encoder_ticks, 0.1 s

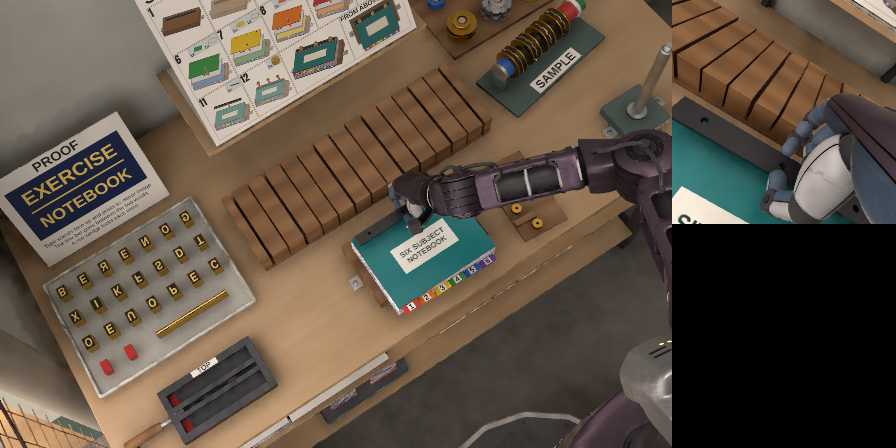R joints 71 39 -92 94 43 -55 83, 571 -97 80, -1 25 -97, 99 -14 -5, 8, tips 14 24 90, 15 53 91, 5 38 53, -9 36 47, -18 35 43. Torso joints 689. Base. Camera 140 264 1413, 34 -18 -92, -64 -76 -9
2860,2497,1005,3123,2536,1425,2994,8,14,24,90,15,53,91,5,38,53,-9,36,47,-18,35,43,689,0,0,2048

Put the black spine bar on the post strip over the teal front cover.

2854,2495,1004,3118,2530,1431,2995,0,15,31,87,16,46,88,5,38,53,-9,36,47,-18,35,43,689,0,0,2048
